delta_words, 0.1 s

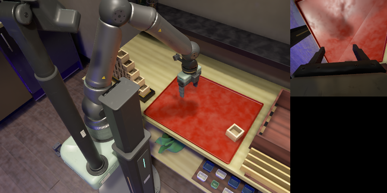R 150 833 735, 4 100 -5, 75 0 66, 84. Base. Camera 1795, -5 76 64, 100 7 0

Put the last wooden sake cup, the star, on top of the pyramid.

R right 41 down 11 near 30 cw 1 B500500500
